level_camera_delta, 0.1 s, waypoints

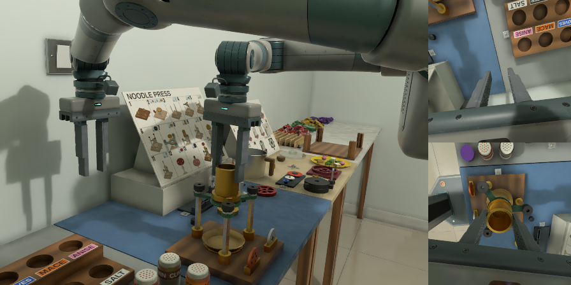R 44 247 778, 0 100 0, -76 0 66, 55. L -270 255 791, 0 100 0, -56 0 -83, 38. Base. Camera 449, 1 22 98, 100 -5 0

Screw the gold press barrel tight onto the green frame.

R501504500500551500479 L500500500500500500500 B499500500
